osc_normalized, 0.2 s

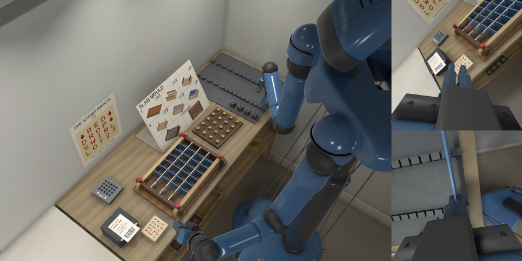R 86 -567 101, -15 -22 -96, -82 57 0, 4. L 542 290 251, 49 -66 -57, -82 -14 -55, 10. Base. Camera 484 873 1580, 0 -62 -79, -100 -2 2

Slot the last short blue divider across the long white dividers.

[0.164, 0.090, 0.157, 0.003, 0.008, 0.098, 0.99, 0.000, 0.000, 0.000, 0.000, 0.000, 0.000, 0.79, 0.000, 0.000, 0.000]
